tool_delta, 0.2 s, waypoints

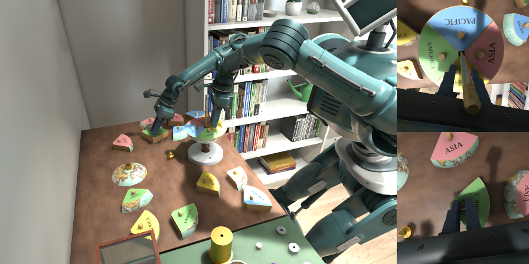R -184 564 910, -45 88 -14, -32 -1 95, 11. L 54 473 821, -18 98 -1, -6 0 100, 26. Base. Camera 616, 0 53 85, 100 1 0

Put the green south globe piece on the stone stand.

R501502458500500500489 L502499472500500500500 B500500500
